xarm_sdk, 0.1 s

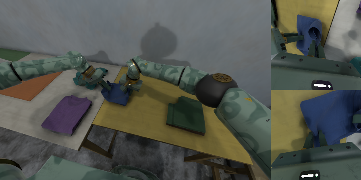R 530 138 797, 0 23 -97, 8 97 23, 20. L 512 253 828, 0 -57 -82, 6 82 -57, 6. Base. Camera 186 16 1264, 62 14 -77, 21 -98 0
right.set_servo_cartesian([529.9, 137.7, 797.2, 166.6, -1.2, 175.7])
right.set_gripper_position(154)
left.set_servo_cartesian([512.4, 253.2, 827.9, -145.1, 2.0, 177.1])
left.set_gripper_position(48)
base.move(0.0, 0.0, 0.0)

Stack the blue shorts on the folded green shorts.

right.set_servo_cartesian([530.1, 140.4, 794.5, 165.1, -1.4, 175.7])
right.set_gripper_position(76)
left.set_servo_cartesian([512.7, 253.3, 827.8, -145.0, 2.0, 177.0])
left.set_gripper_position(33)
base.move(0.2, 0.0, 0.0)
